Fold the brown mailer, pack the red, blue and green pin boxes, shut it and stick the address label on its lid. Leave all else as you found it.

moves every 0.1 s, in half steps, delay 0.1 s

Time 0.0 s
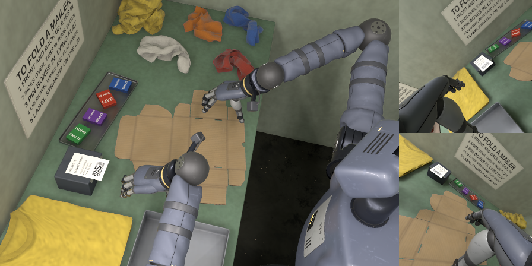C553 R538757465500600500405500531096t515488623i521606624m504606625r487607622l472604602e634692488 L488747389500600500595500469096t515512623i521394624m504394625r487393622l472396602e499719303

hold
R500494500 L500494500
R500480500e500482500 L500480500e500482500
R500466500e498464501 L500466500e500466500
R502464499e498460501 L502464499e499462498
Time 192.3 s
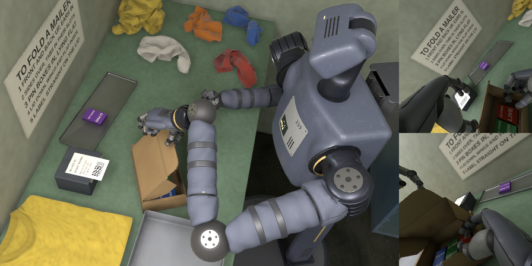C553 R496792457480527406402498520014t515532624i524561626m508562626r490541566l479540559e606785518 L488755440482598495585513449061t515491624i524415625m507415625r490460566l479461560e525734352

Rm496500500 L512512506500498503500
L521520507498498507500
L523524507496500511500
Ri500502500 L525528509497500515500
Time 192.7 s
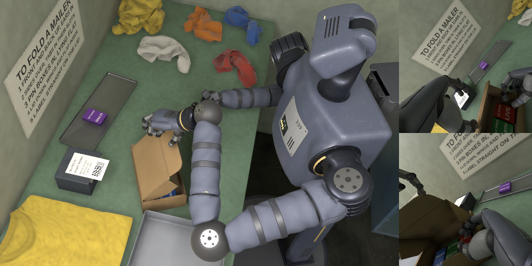C553 R496792457480527406402497520013t515532624i523558625m508562626r490540566l479540559e606785518 L492757441478597494585516450059t514489624i524415625m507415625r490460566l479461560e525735353

Ri501504500m496499500 L523534507495500519500e502512506
Ri501507501 L521538507493500523500e501510507
Ri502510502r501500500 L514540505494500528500t504505501
Ri503511503m495497499 L507542502493500531500t505505501
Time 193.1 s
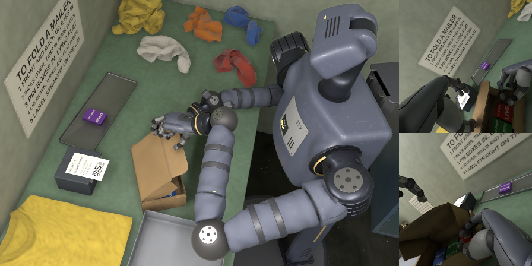C553 R496792457480527406402497520013t515532624i522557624m508563626r490540566l479540559e606785518 L497763442462592489581527448058t513489624i524415625m507415625r490460566l479461560e525737354

Ri503510503 L501538502492500532500t505505501
Ri503511503 L496538501490500533500
Ri503511503m495496499 L489538499490500533500
Ri503512503 L485534497492500529500t505505500e502510506
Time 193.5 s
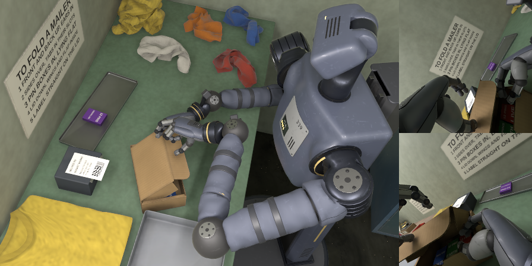C553 R496792457481528406402496519013t515532624i523558624m507563626r490540566l479540559e606785518 L497769442439578483571544446060t514490625i524415625m507415625r490460566l479461560e526742357

Ri503512503m495495499 L482530496494500525500t505505500e501506504
Ri503512502 L482520496497500515500
Ri502511502m496495498 L488510497t504503500
Rm497495498 L493492498502500493500t503501500
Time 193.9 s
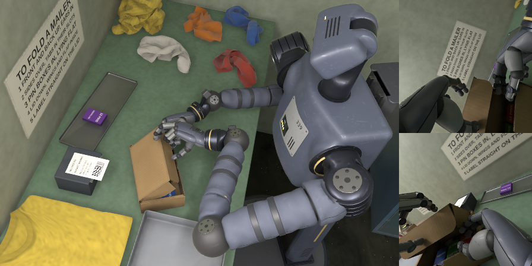C553 R496791457480527406402496519016t515532624i525564626m505563626r490540566l479540559e606786518 L495771442431570481566550444063t517494625i524415625m507415625r490460566l479461560e526743358

Ri501506501m497495498r499500501 L497474500505500483500t501502500
Ri501504501 L496466501507500479500t498495500i500503500m500503500
Ri500502501 L490466500506500478500t498488500i500506500m499506500r500500497l500500498
Ri499498500 L490476500503500485500t499482499i499508500m499508499l501500497
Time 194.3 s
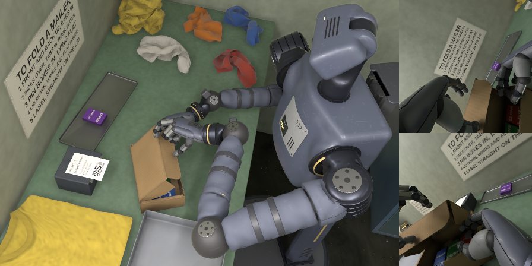C553 R495791457480527406402496520018t515532624i526569627m505560625r490540566l479540559e605786518 L496765442442580484573543446058t516490625i524418625m506418625r490460565l479461559e525740357

Ri498494498 Lt499500500i500498500m500497500r500500501l500500501
Ri499493498 Lt499507500r500500502l500500502
Ri499495499m498498500 Lt499511500
Lt499509499
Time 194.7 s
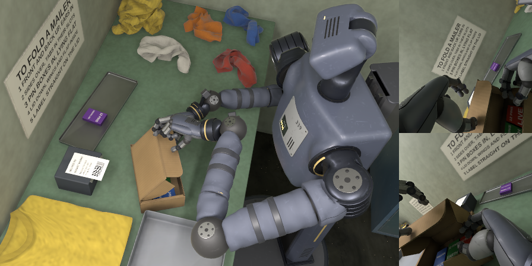C553 R495791457480527406402497520014t515532624i524563625m505560625r490540566l479540559e605786518 L495764442443581484574541446056t515488625i523417625m506416625r491460566l479461559e525739356

Ri500499500 Li500499500
Ri500499500m498498500r501500501
hold
R501520502m498498500
R501510502i500501500m498498499 Lt500501501
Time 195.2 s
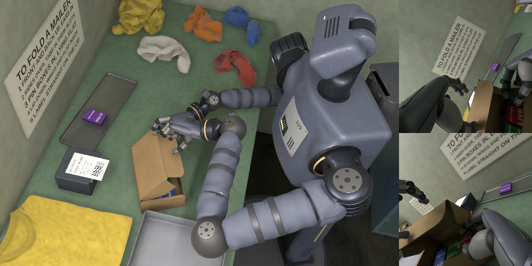C553 R495791457480527406402497520013t515532624i524560625m506561626r491540567l479540559e606786518 L495764442443581484574541446063t514494624i523416625m506415625r491460566l479461560e525739356

R500500510t500505500i500495500m500494499r499500500 Lt500500501
R497492522 Lt500499501
R495488539t500505500i500495500m501494500r500500499 Lt500498500
R494488553t500504500i500494500m501495500 Lt500497500
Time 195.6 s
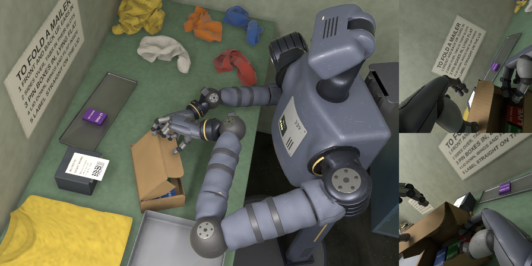C553 R495790460481528406402500519005t515536624i524556626m506556625r490540567l479540559e605785521 L495764442444581484574541446064t515494625i523416625m506415625r491460566l479461560e525739357

R486494554502498499500t500504500i500495500m500495500
R478498550504496499500t500504500m500496500 Lt501497500
R460496536508492501500t500502500m500499500 Lt501497500
R440492517517486502500t501509497i499494498m500495498r500500499 Lt501497500
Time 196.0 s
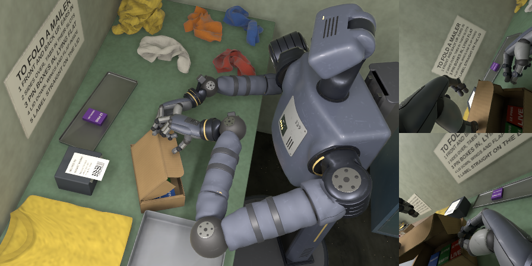C553 R491788472483530406402500517000t515540625i524551626m506551626r490540566l479540559e599782529 L495764442444581484574541446062t514492624i523416625m506415625r491460566l479461560e525739357

R426490500523480500500t502522491i497489495m499489494r500500497l500500498 Lt501497500
R422490488527478499500t503525488i496488494m499488493
R421490480527478499500t501515494i498493497m499493496r500500497l501500497
R423490474527478502500t500505498i500497499m500498499r500500497
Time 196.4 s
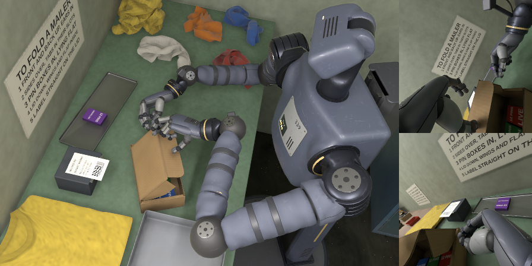C553 R476787471497546411400498502000t515544623i522550625m505549624r490540563l479540557e574779536 L495764442444581484574541446060t515491624i523416625m506415625r491460566l479461560e525739357

R430492463527478502500t500500499i501499500m501500501r500500497l501500498
R437494453528478501500t500500499m499500500r500500497l500500498
R452498441526480500500r499501498
R471502431522482503500l499501499
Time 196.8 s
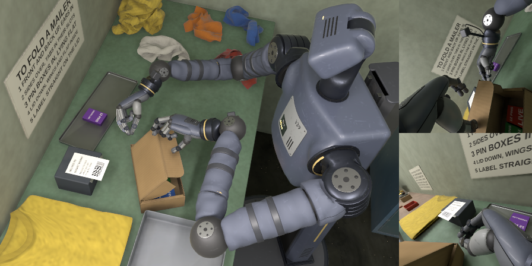C553 R463786464510561421401499486000t515542623i524550625m506550625r491540560l479540555e555776534 L495764442444581484574541446060t515490624i523416625m506415625r491460566l479461560e525739357

R490508429517486502500r499502500l500501500 Lt501499500
R504516434510494500500
R513524439503498500500t500503500r500501501
R517526444i499498500m501499500 Lt501499500
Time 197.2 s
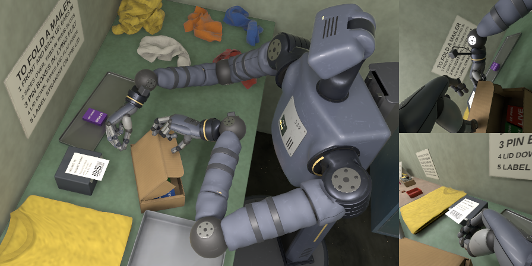C553 R460788449517570431403501476000t515541623i524550625m505550625r490541560l479541554e543776526 L495764442444581484574541446060t515490624i523416625m506415625r491460566l479461560e525739357

R517530451500500500500i499498499
R516530459
R512524473m500498499l500499501
R505512491
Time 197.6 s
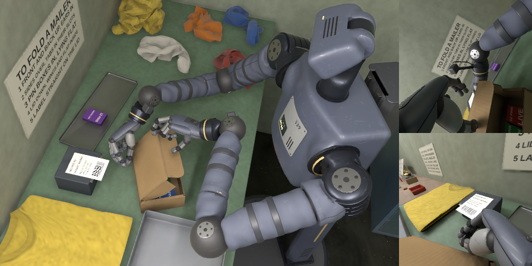C553 R464794438518571431403500476000t515542624i524550625m506550625r490542560l479541554e545780521 L495764442444581484574541446060t515490624i523416625m506415625r491460566l479461560e525739356

Lt501500500
R500500500
hold
L500506500500500503500
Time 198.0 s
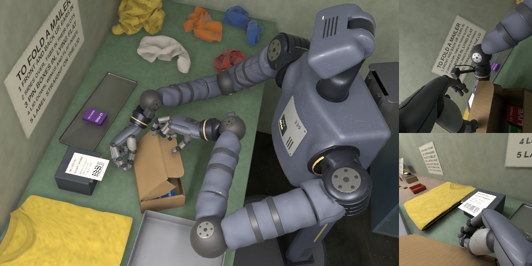C553 R465796437517571431403500476000t515542624i524550625m506550625r490542560l478540555e545780520 L495764442444581484574541446060t515490624i523416625m506415625r491460566l479461560e525739356

L503516500501502507500e502502499
L505528503499504511500
L507534502497504515500
L507538502498502517500
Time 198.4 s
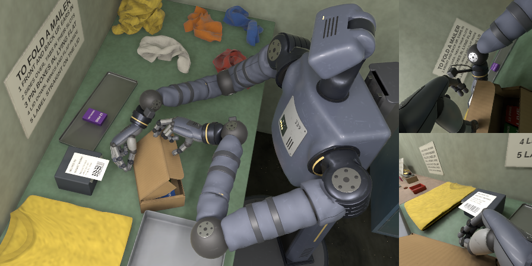C553 R465796437517571431403500476000t515542624i524550625m506550625r490542560l478540555e545780520 L496767442439577484570545445061t515492624i523416625m506415625r491460566l479461560e525740357

L504538502498500517500
Rt500503499 L504538502496500518500t500498501
L503540500495500517500e506518511
Rt500502499m500499499 L503540500497500515500e505516513
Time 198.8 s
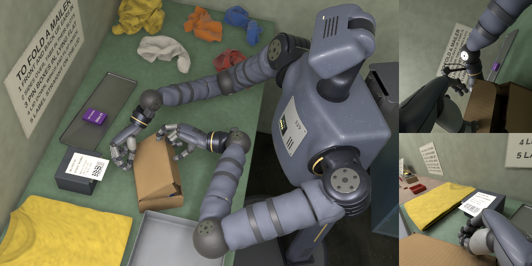C553 R465795437517570431403500476000t515543624i524551625m506550625r490542560l478540555e545780520 L497775443429569482564552443062t515493625i523416625m506415625r491460566l479461560e527745358

L503540500497500515500t500497500e511526507
L503538500497502512500t500496500e517536502
L503532500499502508500e520536500
L503526500t500495500e519530498
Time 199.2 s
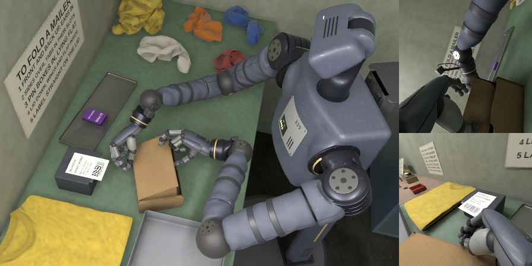C553 R465795437517570431403500476000t515543623i524551625m506551625r490542560l478540555e545780520 L499782443423561481559556442062t515492625i523416625m506415625r491460566l479461560e529751361

L503522500500500503500e518526496
L500516500e513520497
L497508500t501496500
Rt500501499
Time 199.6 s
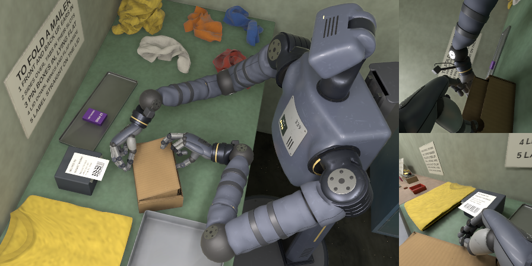C553 R465795437517570431403500476000t515543623i524551625m506551625r490542560l478540555e545780520 L500786443423560480559556442061t514491625i523416625m506415625r491460566l479461560e533756360

hold
hold
L504498499504502492500t502495499
L511496501505504483500
L511498501506504478500
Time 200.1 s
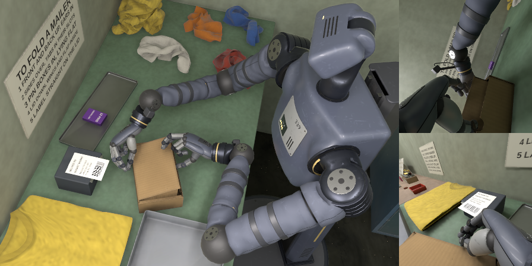C553 R465795437518570431403500476000t516543623i524551625m506551625r490542560l478540555e545780520 L501786443425564482561554442058t515489624i523416625m506415625r491460566l479461560e533757360

L508502501506504472500t499502500
L502510499508502471500t499504501e501494482
L497516500506502472500
L497522500505500473500
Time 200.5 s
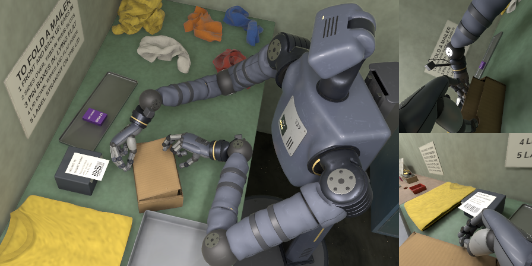C553 R465795437517571431403500476000t515542623i524551625m506551625r490542560l478540555e545780520 L502787443439578487570544443060t515490624i523415625m506415625r491460566l479461560e533756356

L498526501506500475500
L500528500504500482500i501501500
L500526500503500488500i501501500
L500520500
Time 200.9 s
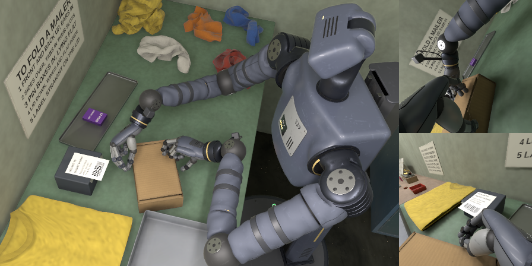C553 R465796437518571431403500476000t516542623i524551625m506550625r490542560l478540555e545780520 L503793444452587490576535445061t515491625i524415625m506415625r491460566l479461560e535757354

L500512500
Li501502500
hold
Li502503500
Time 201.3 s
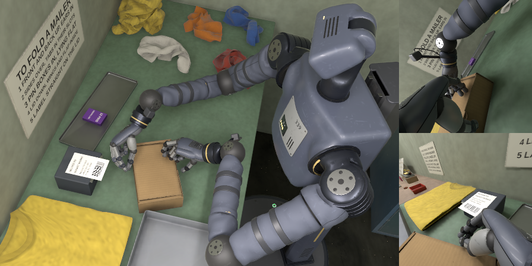C553 R465795437517571431403500476000t515543623i524551625m506551625r490542560l478540555e545780520 L503794444453588491576535445061t515491625i523414625m506415625r491460566l479461560e536758354

hold
R500500503501500502500 L499506498i502504501
R495490514505492506500 L500494500e491488502
R488476527510484513500m500498499 L500480500
R484468541514478517500 L498468501
R487466548515476519500 L500464500i499499500
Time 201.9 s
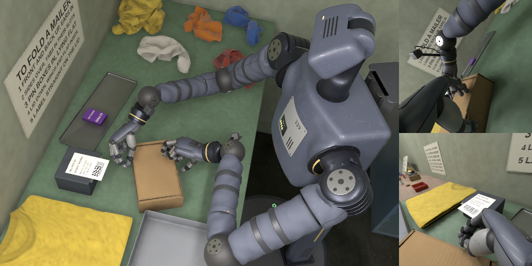C553 R464793440518574435405497470000t515542623i524551625m506550625r490542560l478540555e543778522 L503792444454588491576534445060t515491625i525418626m506415625r491460566l479461560e534756354

R492468552515474519500e483472531 L500474500
R495472555516474520500 L500488500t500497499i499505499m500504500
R498474555518474519500 L493488498503498500500t500489499i500511499m500512500
R500476556516474518500 L482482494507496502500t500488500i500512500m500512500
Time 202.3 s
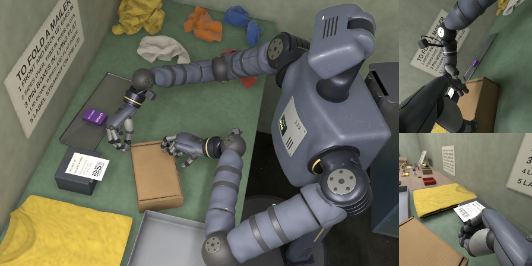C553 R461787452517584448414488451000t515542623i524550625m507550625r490542560l478540555e539771529 L503787444454588490576534445058t515490625i524418626m506416625r491460566l479461560e533755354

R506478556515474519500 L456478483513494507500t500489500i500510500m500512500e503488475
R509480557516474520500 L430476476520490512500t500492500i500505500m500505500e506486465
R515482554518474519500 L415484470522488516500t500498500i500503500m500504500e513494462
R519482554516476518500 L410496469525488516500t500498500m500502500e517504466
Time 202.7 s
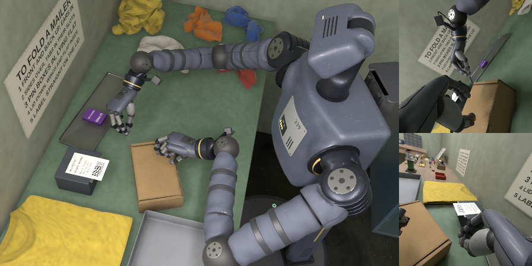C553 R462782467512592464429483432000t515542623i524550625m507550625r490542560l478540555e540763539 L491782440448586498577545454030t515476624i524432625m506431625r491460566l479461560e534752347

R524484553515474519500 L407504469525488516500i499502500e517510474
R529486551516474520500 L408508470525490516500t500491498i499505499m500504499r500499498l500500498e518516484
R537488547518474519500 L409516472525488516500t500498500i500501500m500501500r500499500l500499500e518522494
R543490542516474518500 L413522474524488514500i500498500m500499500l500500501e515526506
